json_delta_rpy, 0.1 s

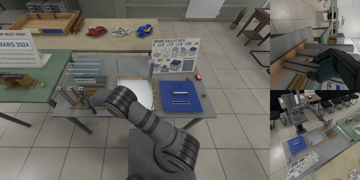R 407 500 116, 61 0 -79, 1 100 0, 20, tips 13 22 104, 19 54 106, 4 55 105. Base. Head 0 56. Camera 10 160 820, 56 0 -83, 0 -100 0

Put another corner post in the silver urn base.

{"arm": {"position": {"x": 0.2, "y": -0.5, "z": 4.3}, "grip": 0.07}}
